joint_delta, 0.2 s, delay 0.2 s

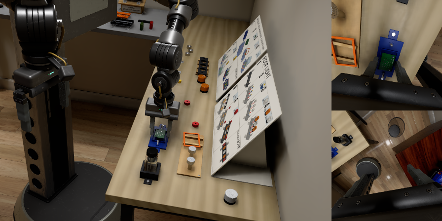R joints -18 121 14 118 -69 22 132, 384 -504 307, 0 0 -100, 0 -100 0, 110. L joints 85 -16 -121 69 -61 5 -73, 478 -76 27, 0 0 -100, -95 -32 0, 46. Torso joints 833. Base. Camera 886 -1008 773, -33 77 -54, 89 44 9

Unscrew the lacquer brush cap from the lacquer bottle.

R500500500501500500500500 L515504510514488509507524 B500500500
